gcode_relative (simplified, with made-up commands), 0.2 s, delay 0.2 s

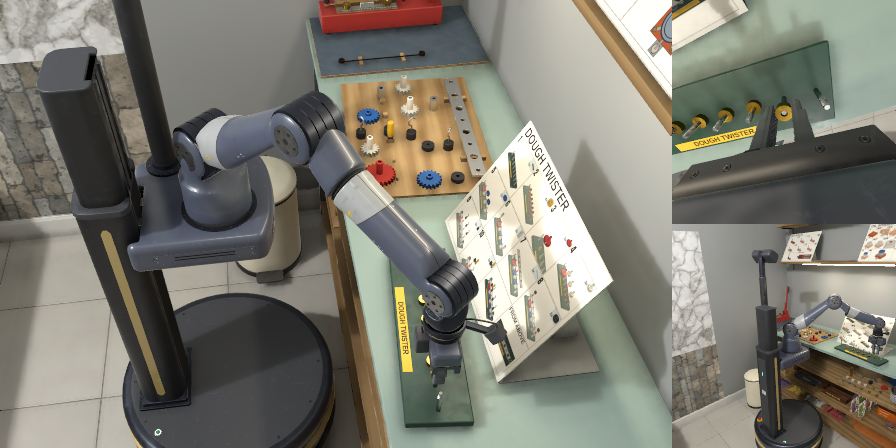R 435 -481 69, 0 0 -100, -9 -100 0, 21. Base. Camera 192 -1176 1162, 7 70 -71, 99 -12 -2

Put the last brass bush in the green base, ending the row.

G91 G1 X-0.5 Y-0.2 Z-5.2 A0.0 B0.0 C0.0 S16.7
